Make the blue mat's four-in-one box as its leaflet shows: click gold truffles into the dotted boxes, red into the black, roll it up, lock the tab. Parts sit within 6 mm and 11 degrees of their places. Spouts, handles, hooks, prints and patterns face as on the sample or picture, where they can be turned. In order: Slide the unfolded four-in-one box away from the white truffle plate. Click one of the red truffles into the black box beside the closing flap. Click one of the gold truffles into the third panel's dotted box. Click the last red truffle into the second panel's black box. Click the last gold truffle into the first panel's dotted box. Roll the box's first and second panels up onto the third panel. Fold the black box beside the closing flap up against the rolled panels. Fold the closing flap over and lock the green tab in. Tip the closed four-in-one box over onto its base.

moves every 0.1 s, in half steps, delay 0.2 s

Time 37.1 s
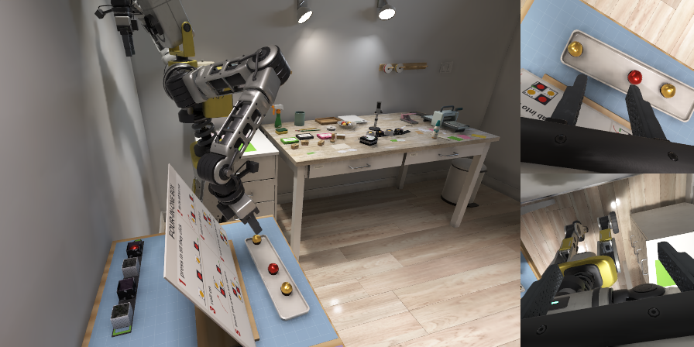C526 R375516550500600500472500596110e378486618 L498614404532591528556505418046e509517432

L504570577475500524500e496480509
L501558550484500516500e495502489
L499542522494500508500e495514477
L498524503e495512479
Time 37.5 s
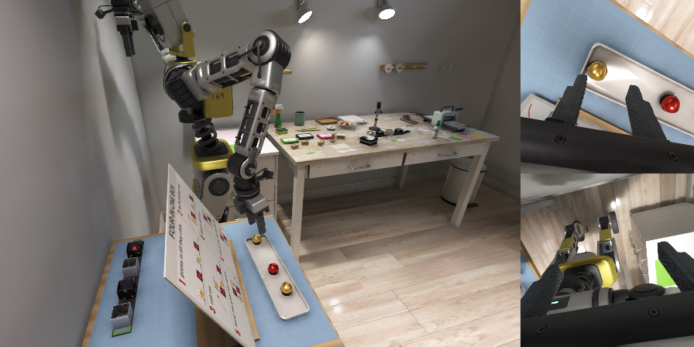C526 R375517550500600500472500596110e378486618 L501630422515598510555500417046e509509439

Le497504490
hold
hold
L499514502e494510484
